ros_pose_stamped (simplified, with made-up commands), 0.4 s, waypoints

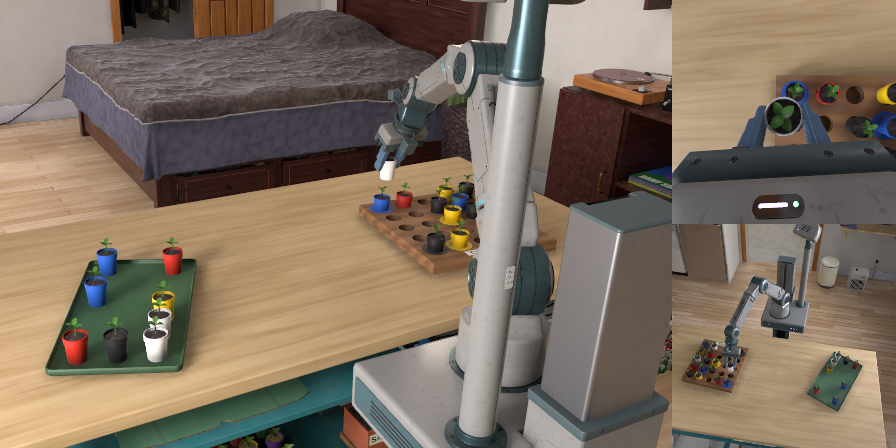R 732 -180 166, 49 4 -87, 6 -100 -1, 40. Base. Camera -780 771 779, 81 -44 -40, -46 -89 3
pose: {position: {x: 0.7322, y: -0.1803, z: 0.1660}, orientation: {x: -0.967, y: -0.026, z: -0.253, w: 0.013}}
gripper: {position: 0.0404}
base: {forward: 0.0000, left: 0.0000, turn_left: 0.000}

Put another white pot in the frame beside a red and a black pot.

pose: {position: {x: 0.7617, y: -0.2842, z: 0.1590}, orientation: {x: -0.966, y: 0.007, z: -0.257, w: 0.002}}
gripper: {position: 0.0013}
